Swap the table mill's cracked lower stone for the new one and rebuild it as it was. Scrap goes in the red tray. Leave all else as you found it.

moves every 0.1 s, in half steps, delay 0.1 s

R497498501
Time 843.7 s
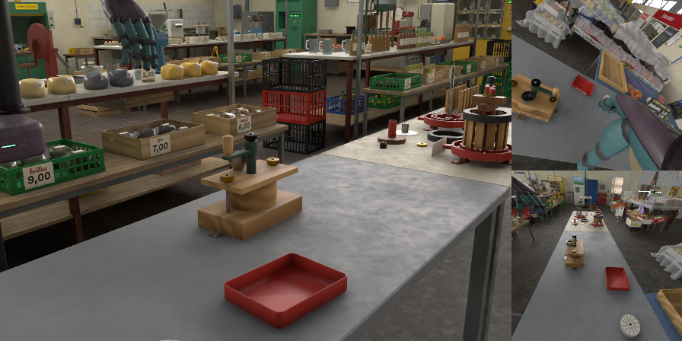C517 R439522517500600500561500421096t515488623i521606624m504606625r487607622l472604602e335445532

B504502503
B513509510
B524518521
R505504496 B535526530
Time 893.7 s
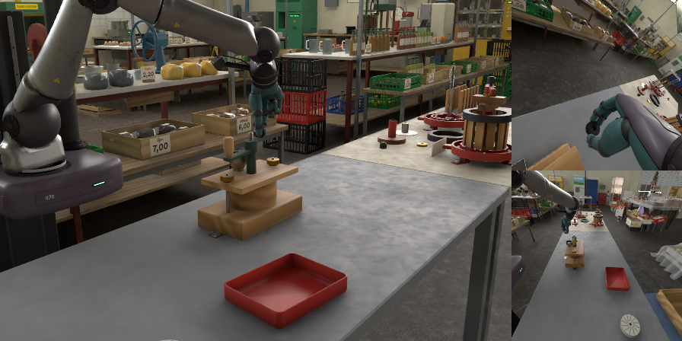C517 R500571567499600499514501599022t515527624i524564625m506565625r490544556l478542551e426487504

R504632563500554496500
R502632548499540497500
R500614528499526497500
R498590515
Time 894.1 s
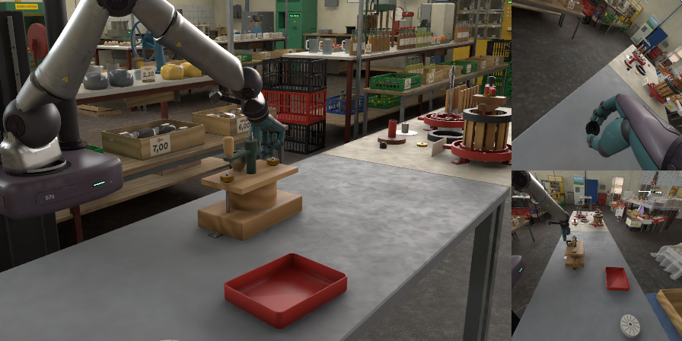C517 R502593579499600499549501587022t515527624i524564625m506565625r490544556l478542551e432489513

R497562505
R497542501
R497522501
hold
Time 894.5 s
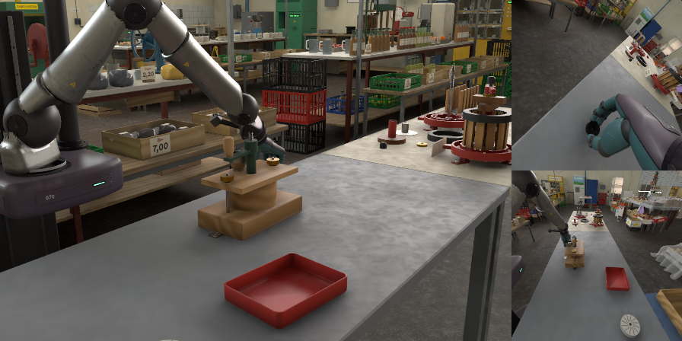C517 R502607581500600499554501584022t515527624i524564625m506565625r490544556l478542551e439495515

Rt502511497
hold
R498498499
hold
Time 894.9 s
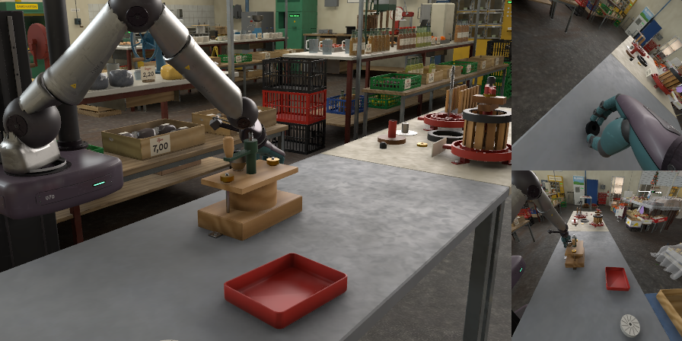C517 R502608581500600499554501584022t515527624i524564625m506565625r490544556l478542551e440496515

hold
hold
R498498499
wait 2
Rt501506499i499496499m500498499
R498494499t499500500i500499500m500499500
R498482499t500498500i500502500m500502500
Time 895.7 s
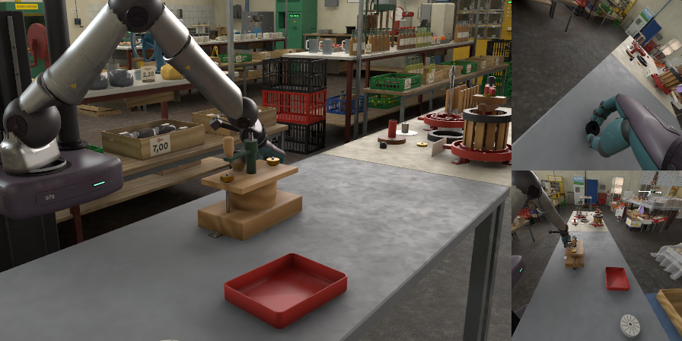C517 R502608581500600499554501584022t515527624i524564625m506565625r490544556l478542551e440496515

R498466499t500496500i500504500m500505500
R497434493t500490500i500512500m500512500r500499502l500499501
R497402486500502500500t500491500i500512500m500511500r500498506l501498505e443446506
R493378468t500495500i500508500m500507500r500499504l500499503e425436497
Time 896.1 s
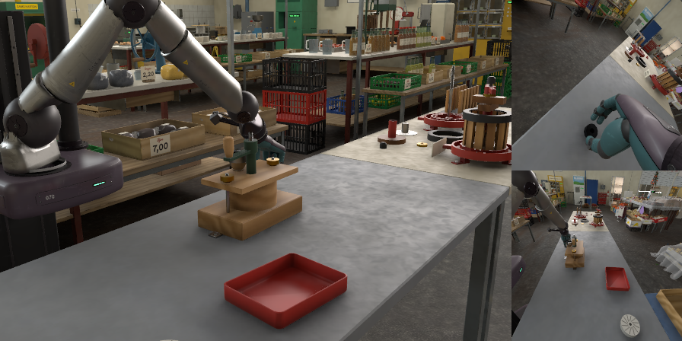C517 R502603581500600499554501584033t515522624i524570626m506571625r490543556l478542551e437493515

R489368452500502500500i500502500r500497504l501498505e416436489
R487370432502504501500r500498504l500500503e412442480
R486376417r500499505l500500502
R485384405500504500500l500500502
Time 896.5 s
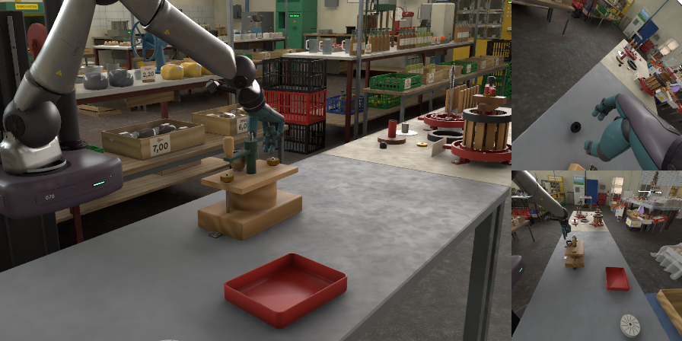C517 R501581573501600499555500583046t515517624i524577626m506577625r490540562l478540557e422482513

R485394393500504500500l501499502
R481404384499504502500
R480416377501506503500
R480436374
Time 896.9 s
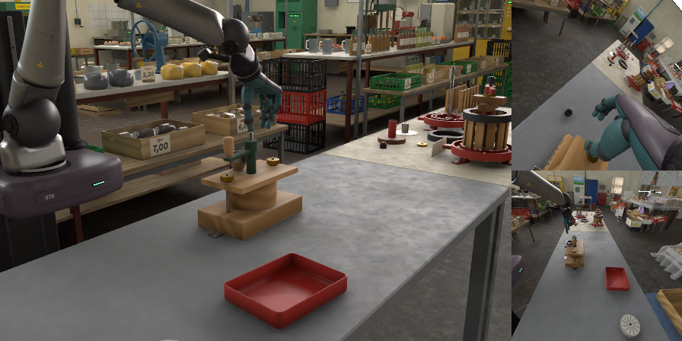C517 R499561555501600499557500582046t515517624i524577626m506577625r490540566l479539559e407475510

R480458377500506500500
R483494399
R487528432
R492556463
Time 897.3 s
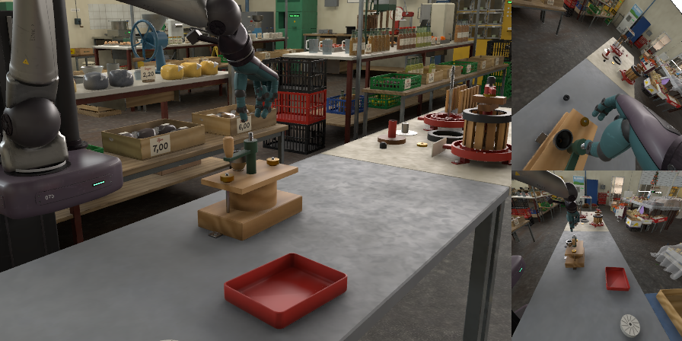C517 R496553533501600500560500580046t515517624i524577626m506577625r490540566l479539559e398472507

R496568484
R498558496
R497542501
R496522502
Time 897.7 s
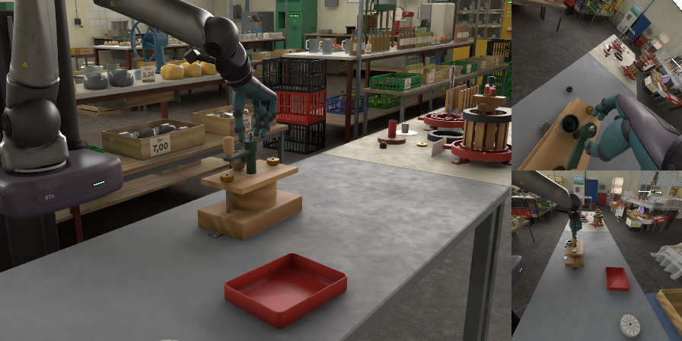C517 R495564529500600500560500580046t515517624i524577626m506577625r490540566l479539559e401474503

R496508500500502500500
hold
hold
hold
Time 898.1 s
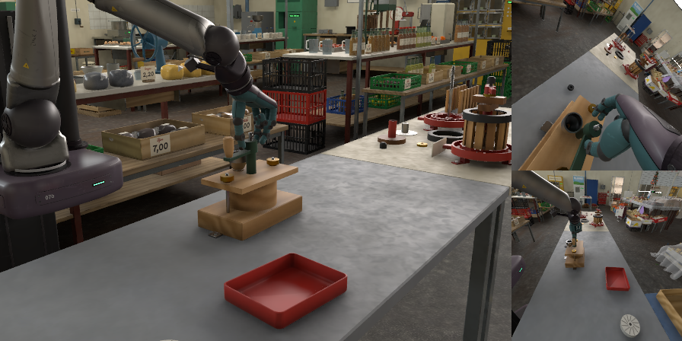C517 R495567529500600500561500580046t515517624i524577626m506577625r490540566l479539559e402475502

Rt500505500i500495500m500495500
hold
Rt500505500i500494500m500495500
Rt500504500i500494500m500495500
Rt500504500i500494500m500495500
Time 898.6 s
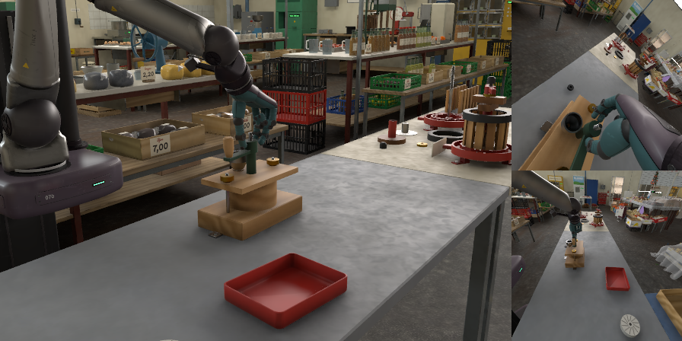C517 R495567529500600500561500579036t515521624i524572626m506573625r490540566l479539559e402475502

Rt500504500i500494500m500495500
Rt500504500i500494500m500495500
Rt500499500i500494500m500495500
Ri500499500m500495500
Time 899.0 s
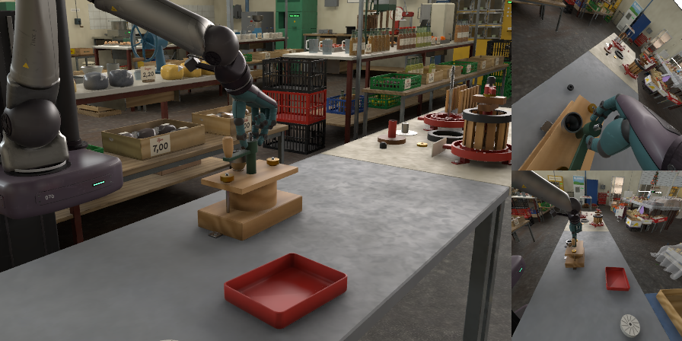C517 R495567529500600500561500579026t515524625i524565626m506566625r490540566l479539559e402475502

Rt500506499i499496499m500498499
Rt501519496i498492497m500494497r500500498l500500498
Rt502527492i498487496m499490495r500500497
R497496501t502521494i498489496m499492496l501500497
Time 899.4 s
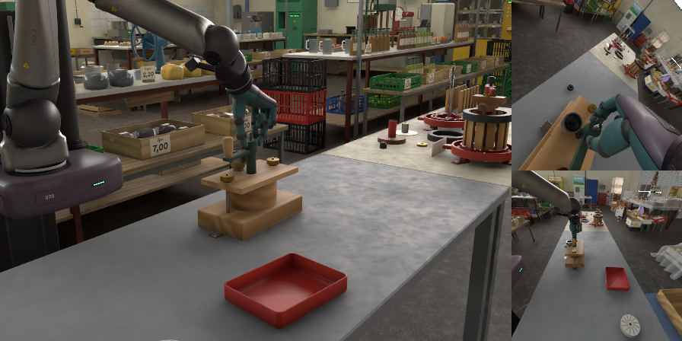C517 R495567529500600500561500579024t515525624i524564626m507564625r490540565l479539559e402475502

R497484501m499491496r500500497
R498466499t502520494i498488496r500500497l501501498
R498434499t502522493m500490496l501501498
R498414496t502525492i498486496m500489496r500500497l500500498
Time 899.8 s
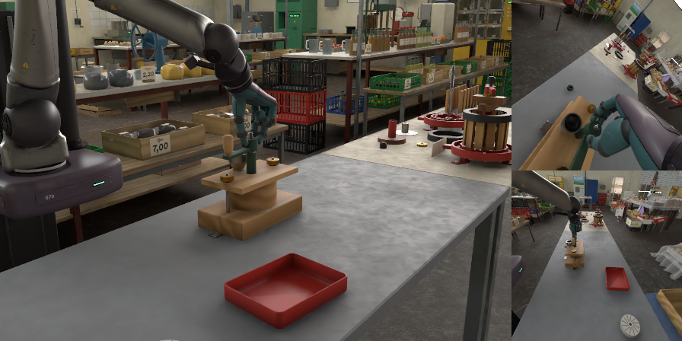C517 R495565529500600500561500579022t515526624i524563626m506564625r490540562l479539556e401474503

R499416478t502528490i498485495m500488495l500500498
R499442455r500501497l500500498
R501484417l500501498
R501522389500502500500
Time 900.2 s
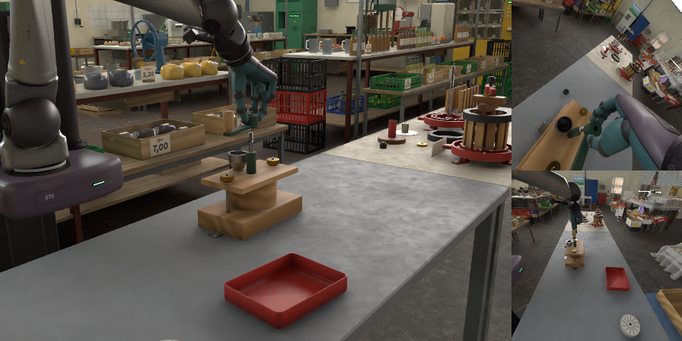C517 R495551526500600500561500579022t515527624i524563626m506564625r490540559l479540553e397472506

R501556373t503527490r500501499l500501499
R501576373500502500500
R502594380499502502500
R501604389r499501499l500501499
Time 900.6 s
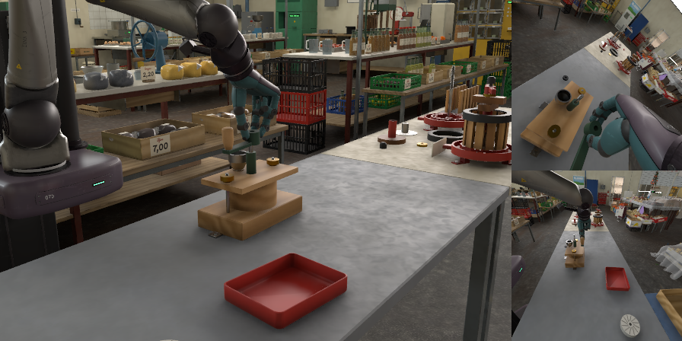C517 R496559505500600500562500579021t515527624i525562626m506564625r490541557l478541552e400477496

R500616402498502499500
R500624414498502499500
R500630430
R498632448e542568441
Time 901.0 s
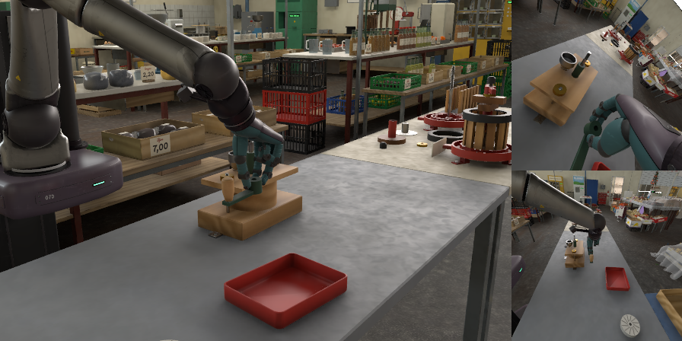C517 R497579487500600500563500578021t515527624i525562626m506564625r490542556l478542551e407486483

R498614468e536558456
R498590485498502499500
R499560495
R498540499
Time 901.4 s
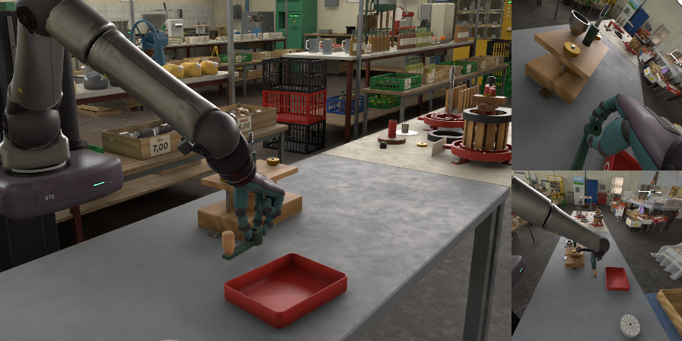C517 R497600479500600500563501578021t515527624i525562626m506564625r490542556l478542551e413497474

R497522501500500500500
hold
hold
hold
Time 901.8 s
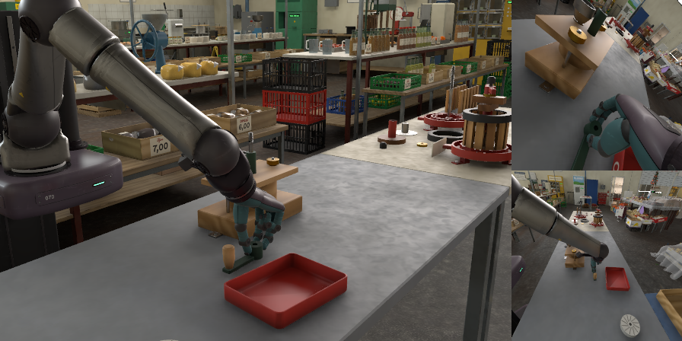C517 R497606479500600500563501578021t515527624i525563626m506564625r490542556l478542551e414500472

Rt502520494i497489496m500490496r500501500
R498494499t501507499i499496499m500496499r500501500
R498482499t500499500i500501500m500501500r500499500
R499464502500504500500t500497500i500503500m500503500r500499500
R496434507500520500500t500496500i500505500m500505500
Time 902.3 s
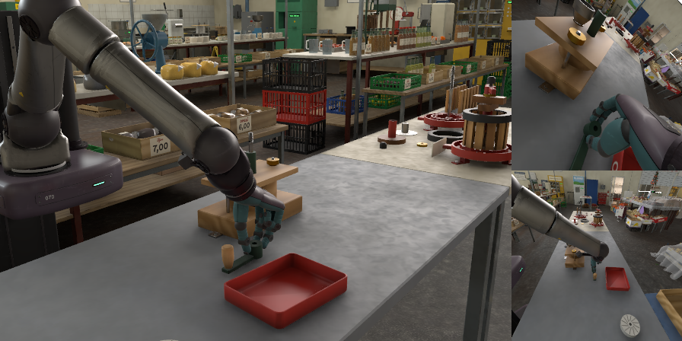C517 R497605479500600499563501578024t515525625i525564626m506565626r490543556l478542551e414499472

R494408515500542500500t500490499i500513499m500512499r500499504l500498504
R487400525500578500500t500493500i500510500m500509500l500499503
R482408534500608500500t500497500i499506500m500505500r500499507l501498506
R482430534500608500500l501500503
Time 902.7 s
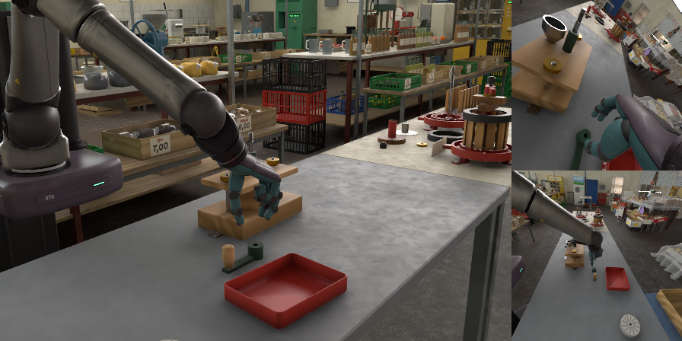C517 R496590482499600499584501554044t515517624i525576625m506576625r490541560l478541554e408488481

R485450529498594499500r500500504l500500503
R488466523500580500500r500500502l500500502
R489470522500572500500r500500502
R490474520501566498500
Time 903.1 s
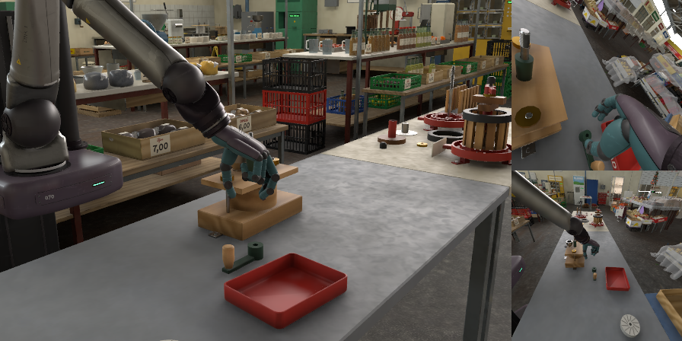C517 R493581487498600500600502499043t515518624i524576626m506576625r490540565l478540558e401474504

R491476518499560497500l501500501e499484595
R490480517498558499500e500490586
R491482518500556500500l500499501e502494583
R491482518500558500500l500499501e502498578
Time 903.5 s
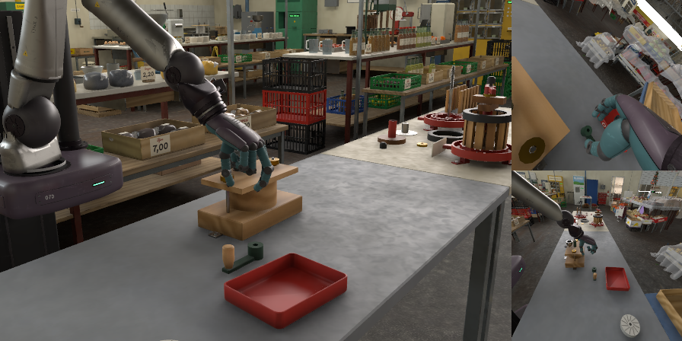C517 R492577490499600500593501463043t515518624i524576626m506576625r490540566l479540559e401471521

R491482518500562500500e504502575
R490482517500566500500
R489482519498570499500
R489482522498576499500
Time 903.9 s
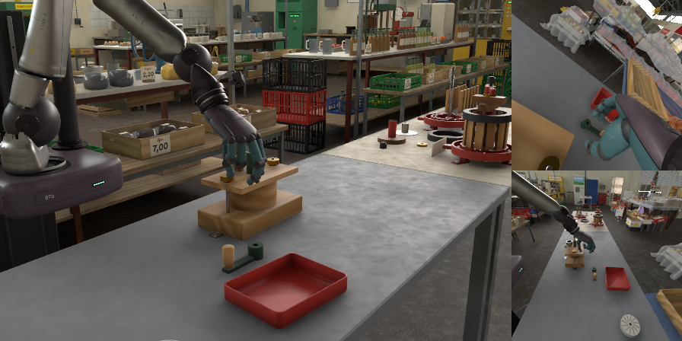C517 R491575494499600501572501431043t515518624i524576626m506576625r490540566l479539560e402471534

R488478528498596499500
R484478535500620500500
R482478543500636500500
R480482546500642500500
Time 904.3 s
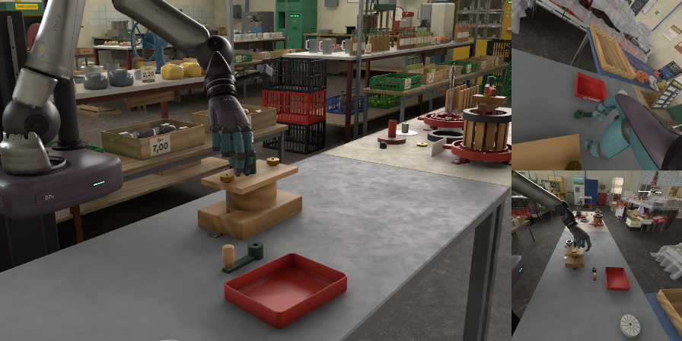C517 R489571498500600501519501402043t515518624i524576626m506576625r490540566l479539560e406474547

R480488546499642502500
R480494546502642501500
R480502546503642502500
R481510544504640500500
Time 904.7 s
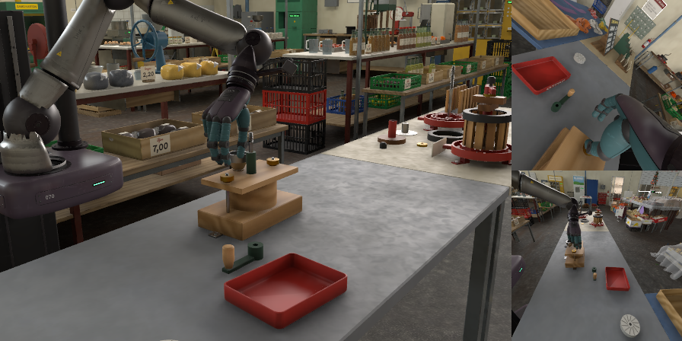C517 R485569506501600499437500422043t515518624i524576626m506576625r490540566l479539560e420484558

R482524538503622502500
R487532530503600502500
R490534520504568500500
R494532510504548500500
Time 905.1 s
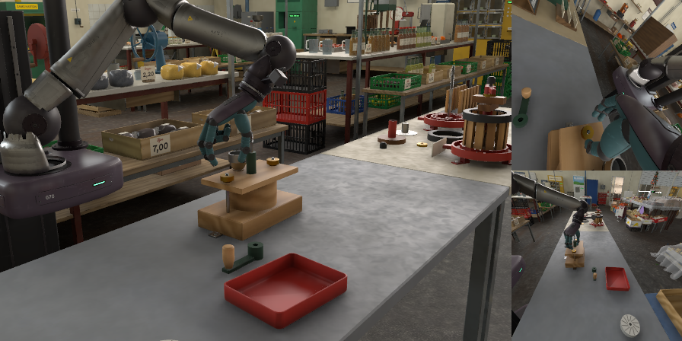C517 R483572512500600499402500482043t515518624i524576626m506576625r490540566l479539560e433494557

R496532502503552499500
R497534501503564499500
R498530499503564499500
R498522499503552499500
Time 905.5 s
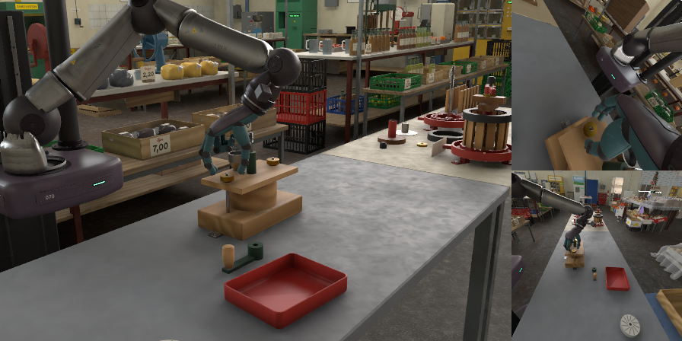C517 R483578513500600500401500516043t515518624i524576626m506576625r490540566l479539560e438498555

R497512501500532500500
R497506501500514500500
hold
hold
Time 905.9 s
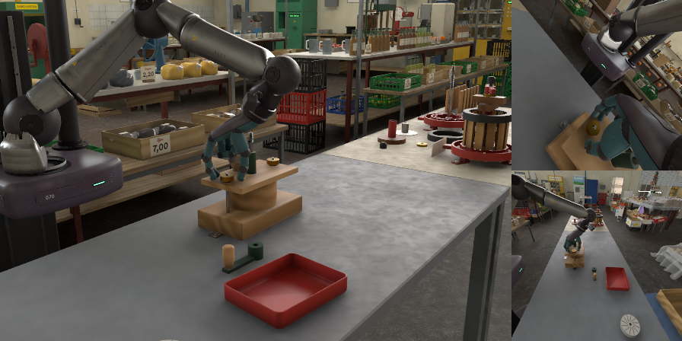C517 R483581513500600500406500534043t515518624i524576626m506576625r490540566l479539560e441500552

hold
Rt500505500i500494500m500495500
hold
Ri500494500m500495500
Rt500504500i500494500m500495500
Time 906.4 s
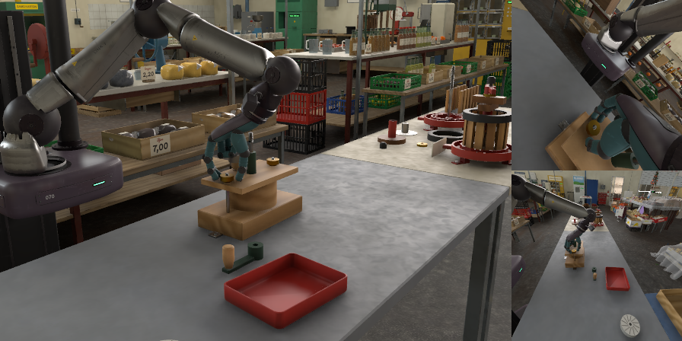C517 R483581513500600500406500534035t515522624i524571626m506572625r490540566l479539560e441500552

Ri500494500m500495500
Rt500504500i500494500m500495500
Rt500504500i500499500m500495500
R498498499t500504500i500500499m500495500
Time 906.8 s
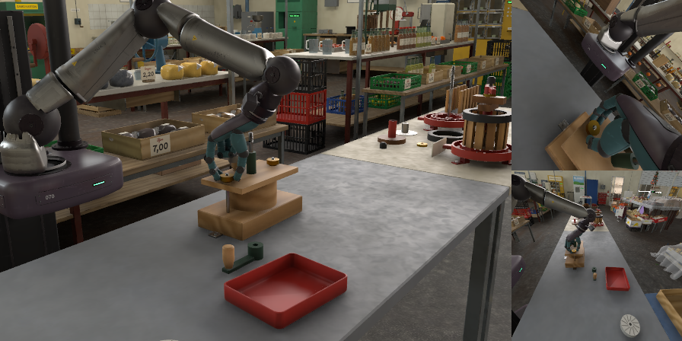C517 R482581513500600500406500534025t515526624i524566626m506566625r490540566l479539560e441500552

Rt500501500m500499500
Rt501509498i499491498m500495498r500500499l500500499
Rt501517495i498486497m500491496r500500497l501500497
Rt501519494i498486497m499490496
R498498499500488500500t502521493i498486496m499489495r500500497l501501497
R498498499501466498500t502523492i498485495m499488495r500500497l501501497
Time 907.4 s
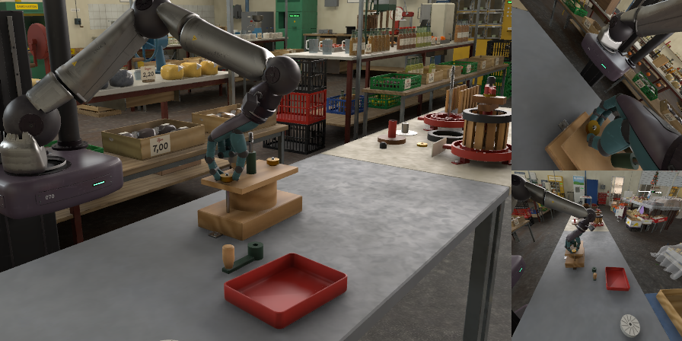C517 R482581513500600500406500534021t515528624i524565626m506564625r490540564l479539557e441500552

R497498501501432498500t503525491i497484495
R497498501501396498500i497483494m500488494r500500497l500500498
R497498501498372499500l500500498
R497498501498360499500r500501497l500500498
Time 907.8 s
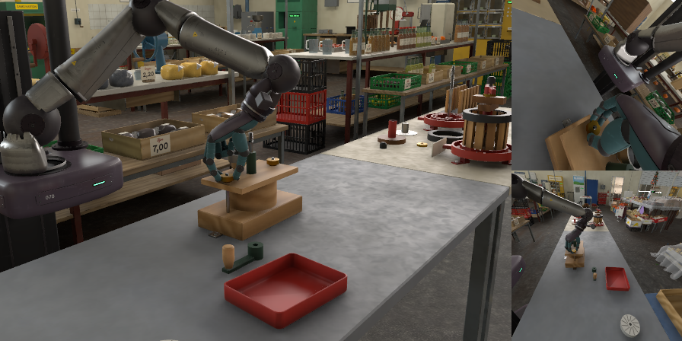C517 R482581513500600501400500509020t515529624i524565626m505563625r490540561l479540555e438498555

R498498499498356499500
R498498499499354502500t502526490m500489495r500501498l500501498
R498496499499354502500
R498496499498356499500
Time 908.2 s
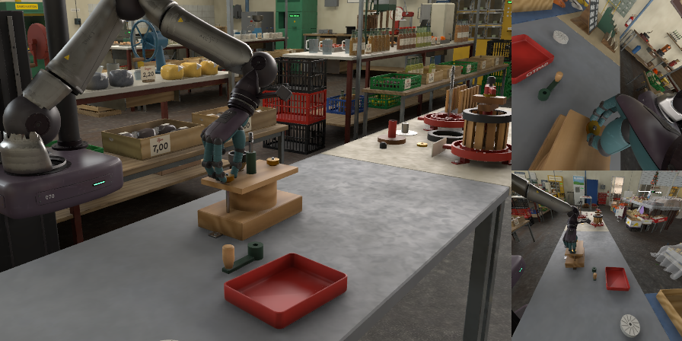C517 R482581513500600501435501424020t515529624i524564625m505563625r490541558l479540552e424489562

R497496501498358499500t503526490i497485495r499501499l500501499
R497498501498358499500
R497498501500358500500
R497498501500356500500
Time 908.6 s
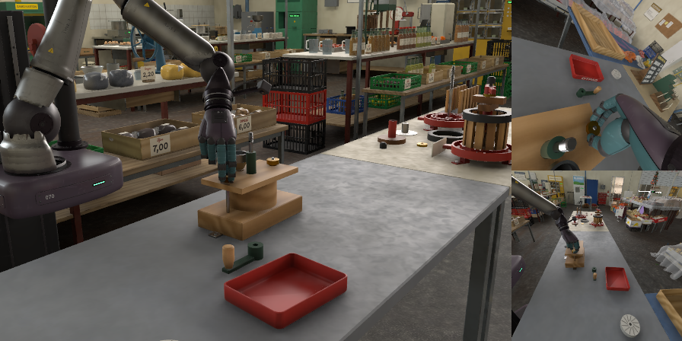C517 R482581513499600500518500402020t515528624i524564625m505563624r490542556l478542551e405476556

R497498501501376498500
R497498501501410498500
R497498501501442498500
R497498501501458498500
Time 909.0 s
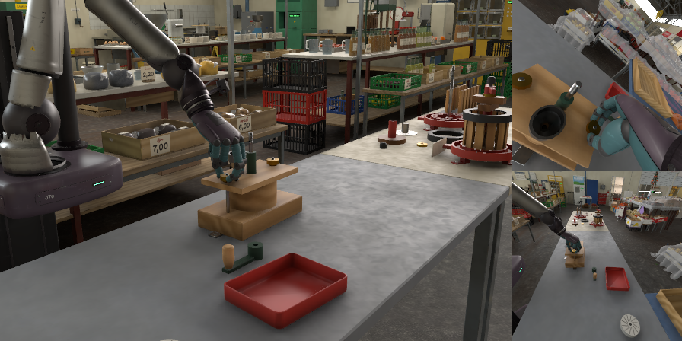C517 R482581513499600500581501441020t515529624i524565626m505563625r490542556l478542551e394470540

R497498501501462498500
R498498499500462500500
R498498499500464500500e494498459
R498498499502464501500
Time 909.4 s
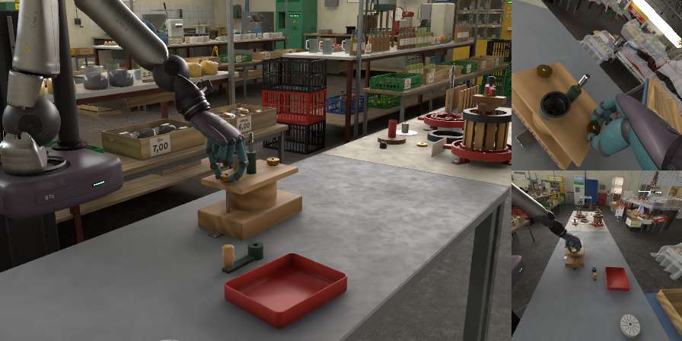C517 R482581513499600499593500464020t515529624i524565626m505563625r490542556l478542551e392468533

R498498499502464501500
R498498499500462500500e495500453
R497498501500462500500
R497498501501462498500e498502460
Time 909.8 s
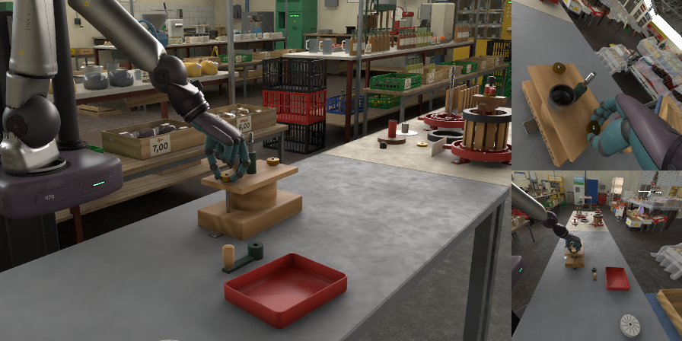C517 R482581513499600500599501486020t515529624i524565626m505563625r490542556l478542551e391468525

R497498501501462498500
R497498501500460500500
R497498501500460500500
R497498501500444500500
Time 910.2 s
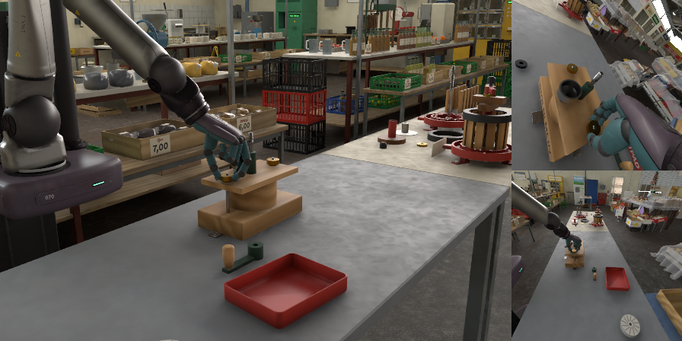C517 R482581513500600500600500509020t515529624i523565626m505563625r490542556l478542551e391469517

R497498501500416500500
R500496500500386500500
R500496500501368498500
R497496501501360498500
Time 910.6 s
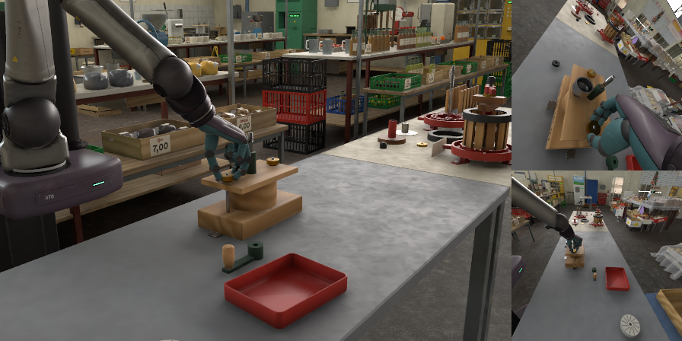C517 R482581513499600499585501552020t515529624i523565626m505563625r490542556l478542551e394472506

R497498501501358498500
R497498501500356500500
R498498499499356502500
R498498499499356502500e602568477
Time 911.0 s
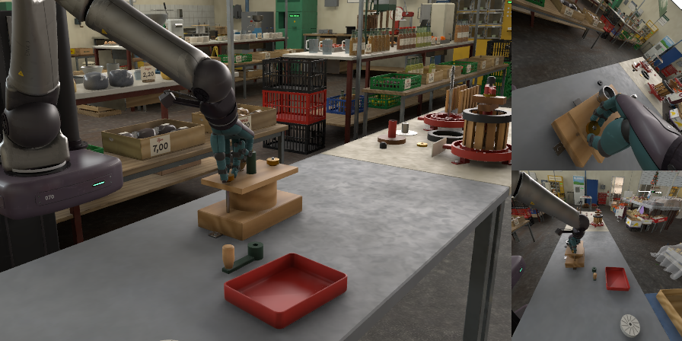C517 R482581513501600500516500599020t515528624i523565626m505563624r490542556l478542551e407482489

R498498499499358502500t501526491i498484495m501490496r500501500
R497498501497358501500e589560507
R497498501497358501500
R500498500497366501500
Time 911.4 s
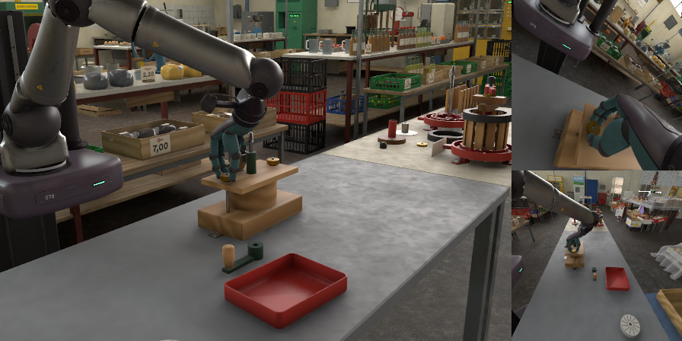C517 R482581513501600501434500575020t514528624i524564626m506563625r490543556l478542550e423494486

R500498500497390501500
R500498500497420501500
R500498500498456499500t504526490m499489495
hold
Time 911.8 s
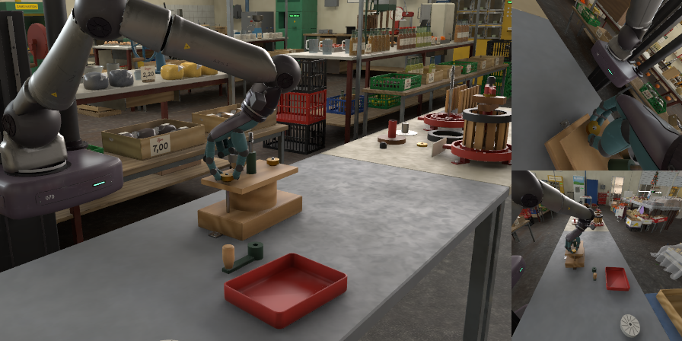C517 R482580513500600501401500515020t513529624i524564626m506564625r490543556l478542550e431498490

hold
hold
R497496501t504522493i498486496m500490496
R497496501500506500500t502509498i499494499m500496499
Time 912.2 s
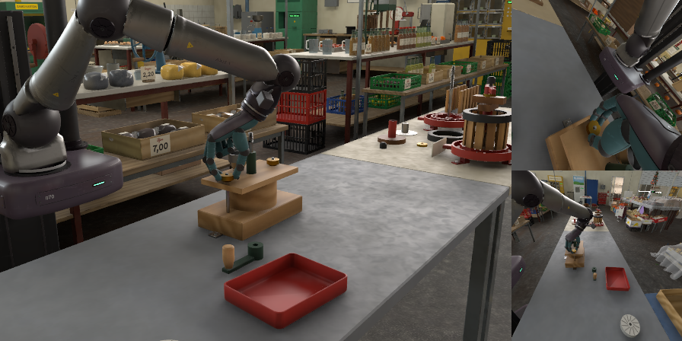C517 R482581513500600500400500507020t513529624i524565626m505564625r490543556l478542550e432499491

R497496501500524500500t500499500i500501500m500501500
R497496501500550500500t500497500i499503500m500503500
R497498501500586500500t500496500i499504500m500505500
R498498499500618500500t501492500i499509499m500508500r500499502l500499503
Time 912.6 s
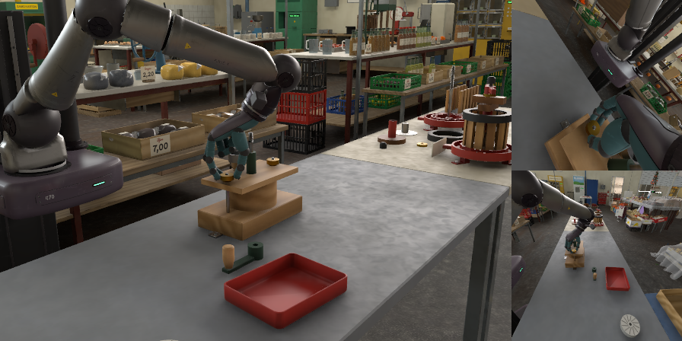C517 R482580513500600500403500526025t513526624i524567626m505566625r490543556l478542550e431498490

R497498498501636498500i500506499r500498506
R497498498501642498500t501497501m501504500r500499505l501498506
R497498501501644498500t501500500l501499503
R497498501500644500500r500500502
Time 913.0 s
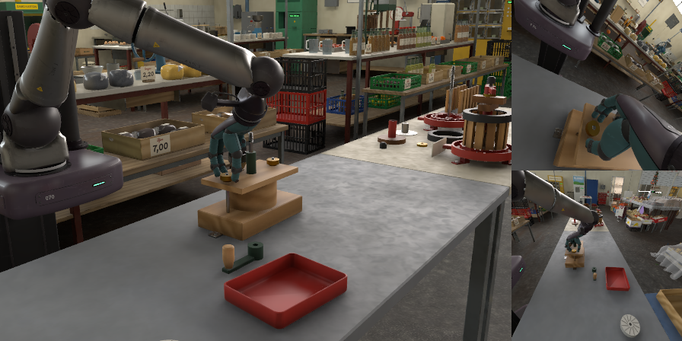C517 R482580513501600499452501587039t514520624i524574625m506573625r490541561l478540555e421493485

R498498499500644500500t501500500r500500502l500500502
R497498498501644498500r500500502e408428557
R497500498501644498500r500500502
R497500498501644498500r500500502l500500502
